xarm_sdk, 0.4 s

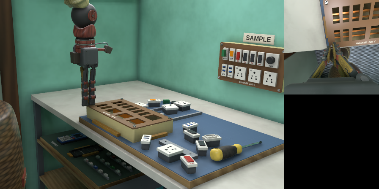R 385 262 84, 1 1 -100, 33 -94 -1, 8. Camera 304 -818 380, 24 94 -25, 97 -24 2
arm.set_servo_cartesian([384.9, 262.5, 84.4, -179.7, -0.8, 19.4])
arm.set_gripper_position(49)

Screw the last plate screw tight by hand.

arm.set_servo_cartesian([386.8, 269.2, 83.7, -179.4, -0.1, -35.7])
arm.set_gripper_position(36)
